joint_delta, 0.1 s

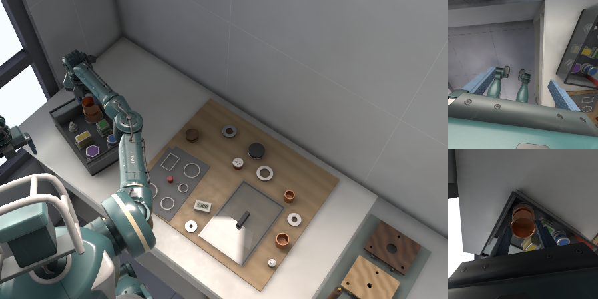R joints 87 30 -76 38 79 -96 50, 625 -349 912, -1 0 -100, -67 -74 0, 50. L joints 108 5 -91 75 -73 95 -109, 463 -42 1028, 0 0 -100, 0 -100 0, 110. Torso joints 333. Base. Camera -497 -93 2386, 40 -31 -86, -58 -81 3

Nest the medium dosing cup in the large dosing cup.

R495502501504499505502498 B500500500
